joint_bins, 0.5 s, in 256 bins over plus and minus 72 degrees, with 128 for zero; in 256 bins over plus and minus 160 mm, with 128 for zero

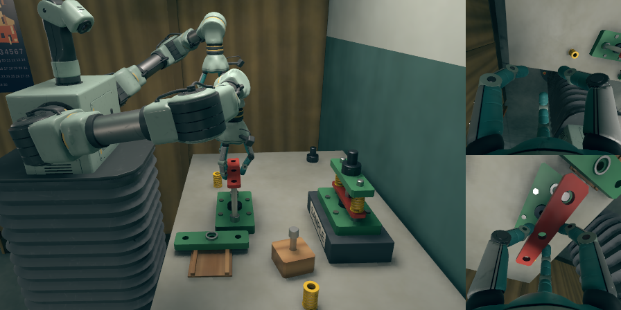R joints 101 18 -93 101 -113 107 49, 456 -25 152, -2 0 -100, -100 0 2, 44, tips 0 -25 149, 25 21 151, -25 21 150. L joints 123 58 -95 111 -114 133 -44, 403 311 289, 0 -1 -100, 65 -76 1, 56, tips 0 36 146, 31 -18 146, -31 -18 146. Torso joints 350. Base. Camera 464 -913 563, -1 92 -38, 100 0 -3

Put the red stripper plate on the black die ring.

126 128 128 128 127 127 129 53 128 128 128 128 128 128 128 128 128 128 128 128 128 128 128 128 100 128 128 128 128 128 128 128 128 128 128 128 128 128
